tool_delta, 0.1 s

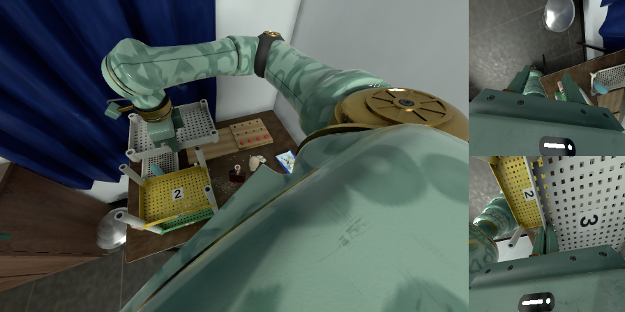R -165 351 261, 0 100 0, -31 0 95, 2. L -571 426 9, -3 100 8, 24 -7 97, 63. Base. Head -47 57. Camera 704, 0 84 55, 100 0 0

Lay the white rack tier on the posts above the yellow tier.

R518444493500500499498 L500500500 B500500500
